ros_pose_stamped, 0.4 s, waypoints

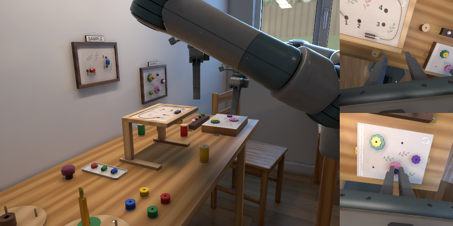R 560 -158 81, 10 3 -99, 28 -96 0, 12. L 524 158 213, 0 0 -100, 63 -77 0, 51. Base. Camera -62 858 380, 70 -67 -25, -70 -72 -3
right_pose: {position: {x: 0.5596, y: -0.1577, z: 0.0808}, orientation: {x: -0.988, y: -0.143, z: -0.054, w: 0.008}}
right_gripper: {position: 0.0124}
left_pose: {position: {x: 0.5237, y: 0.1582, z: 0.2131}, orientation: {x: 0.942, y: 0.335, z: -0.001, w: 0.000}}
left_gripper: {position: 0.0507}
base: {forward: 0.0000, left: 0.0000, turn_left: 0.000}

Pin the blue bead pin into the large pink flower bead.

right_pose: {position: {x: 0.5589, y: -0.1573, z: 0.0760}, orientation: {x: -0.988, y: -0.143, z: -0.054, w: 0.009}}
right_gripper: {position: 0.0001}
left_pose: {position: {x: 0.5236, y: 0.1584, z: 0.2131}, orientation: {x: 0.942, y: 0.335, z: 0.000, w: 0.000}}
base: {forward: -0.0002, left: 0.0001, turn_left: 0.000}
